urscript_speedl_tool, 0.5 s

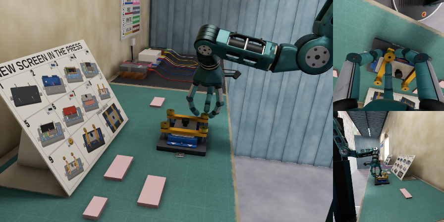R 142 335 849, 0 100 0, -33 0 -94, 34, tips 0 -24 152, 21 12 152, -22 13 152. Base. Camera 408, 2 37 93, 100 -5 0

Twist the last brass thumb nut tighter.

speedl(in_tool([-0.030, 0.005, -0.038, 0.00, 0.00, -0.61]), a=5)
rq_move(186)
set_thumb([0.000, 0.000, 0.000])
set_index([-0.001, -0.001, 0.000])
set_middle([0.000, 0.000, 0.000])
set_base([0.000, 0.000, 0.000])
